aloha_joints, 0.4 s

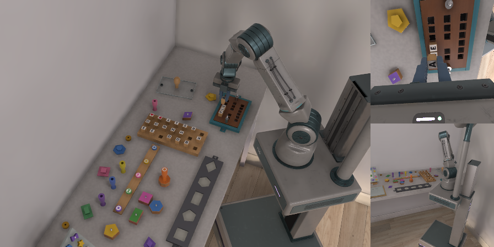R joints 34 36 -40 122 40 36 24, 223 -384 105, 0 0 -100, -81 59 0, 18. Torso joints 575. Base. Camera 771 822 1413, -19 -63 -75, -97 24 5
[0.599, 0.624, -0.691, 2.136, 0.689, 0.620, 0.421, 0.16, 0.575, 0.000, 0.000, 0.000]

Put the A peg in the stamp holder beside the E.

[0.703, 0.694, -0.652, 2.094, 0.748, 0.602, 0.316, 0.00, 0.575, 0.000, 0.000, 0.000]
